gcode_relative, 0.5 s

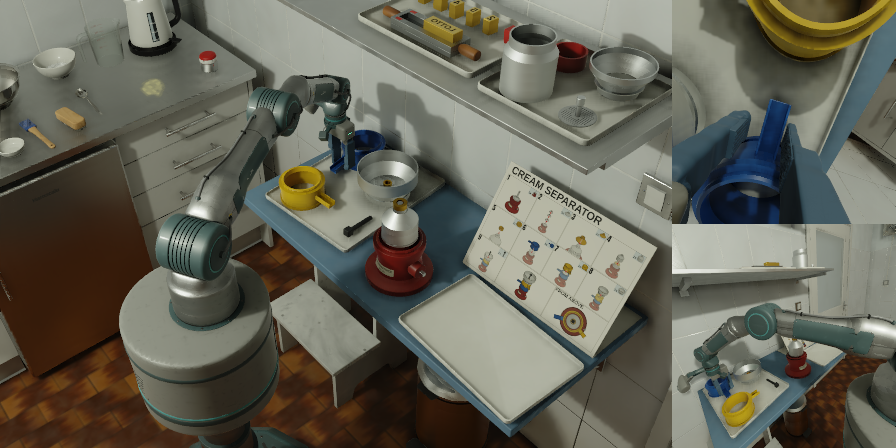R 614 476 47, 1 0 -100, -27 96 0, 42. Base. Camera -201 -1200 1449, 32 67 -67, 89 -46 -4

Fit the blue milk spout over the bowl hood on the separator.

G91 G1 X-0.1 Y-2.5 Z-10.4 A-0.1 B0.2 C0.0 S41.9
